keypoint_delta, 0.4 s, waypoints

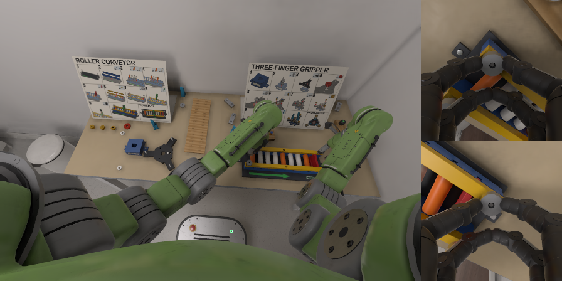R 496 722 320, 0 100 0, 85 0 53, 17, tips 18 -16 146, 18 16 146, -18 5 141, -18 -5 141. L 178 723 344, 0 100 0, 80 0 60, 17, tips 19 17 146, 18 -17 146, -18 -4 142, -18 6 143. Base. Camera 800, 0 88 47, 100 0 0

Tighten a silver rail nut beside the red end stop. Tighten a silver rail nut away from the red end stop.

R500499500496500498504500502t500498500i500502500m500502501r500498501 L500500499503500503496500498t500503500i500498500m500499500r500502500 B500500500
